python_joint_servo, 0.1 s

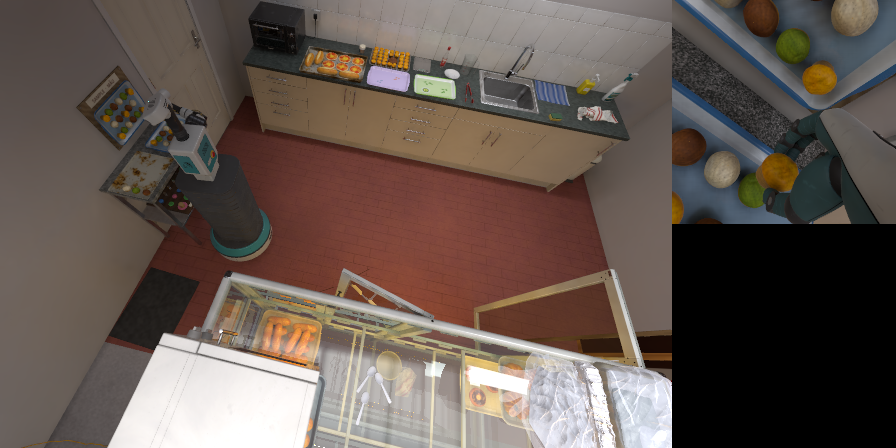R joints 30 45 73 45 -70 -8, 534 -558 97, 0 0 -100, 100 -9 0, 35, tips 15 21 124, 23 71 125, 6 72 125, -10 41 59, -21 41 53. Torso joints 394. Base. Camera -868 989 1612, -2 -45 -89, -99 -8 6
arm.servo_j([0.520, 0.789, 1.273, 0.788, -1.214, -0.133])
arm.gripper.move(0.035)
arm.move_thumb(0.015, 0.021, 0.124)
arm.move_index(0.023, 0.071, 0.125)
arm.move_middle(0.006, 0.072, 0.125)
arm.move_ring(-0.010, 0.041, 0.059)
arm.move_little(-0.021, 0.041, 0.053)
torso.move(0.394)
base.move(0.000, 0.000, 0.000)

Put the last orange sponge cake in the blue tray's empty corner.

arm.servo_j([0.580, 0.824, 1.099, 0.829, -1.152, -0.234])
arm.gripper.move(0.021)
arm.move_thumb(0.015, 0.026, 0.124)
arm.move_index(0.023, 0.069, 0.125)
arm.move_middle(0.006, 0.069, 0.124)
